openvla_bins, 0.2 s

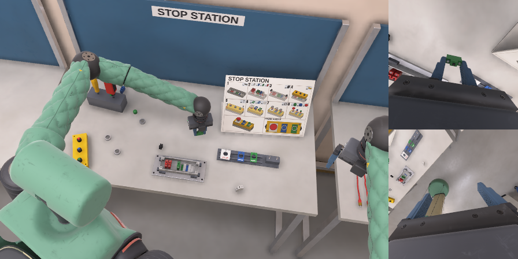R 427 125 970, -2 54 84, 80 51 -31, 110. L 26 13 1716, -1 54 84, 98 -17 12, 35. Base. Camera 1525, 2 -54 -84

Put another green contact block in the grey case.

128 128 128 128 128 128 255 112 153 106 129 93 74 57 128 128 128
